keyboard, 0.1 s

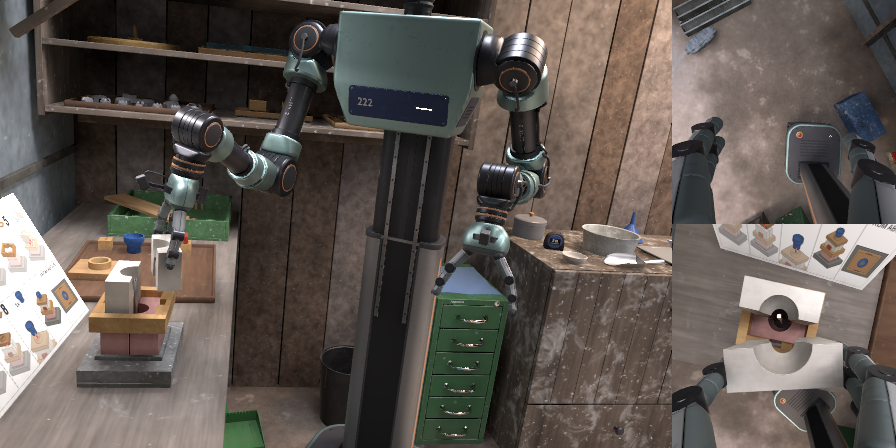R -287 354 1011, -20 98 -8, -40 -1 92, 104, tips 0 -61 146, 12 60 147, -12 60 147. L 313 401 1030, -12 95 -27, -92 0 39, 126, tips 0 75 145, 12 -74 147, -12 -74 147. Base. Camera 1377, 3 26 96, 100 -10 0

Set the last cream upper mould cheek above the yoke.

R> a4 f6 s6 e4 x15
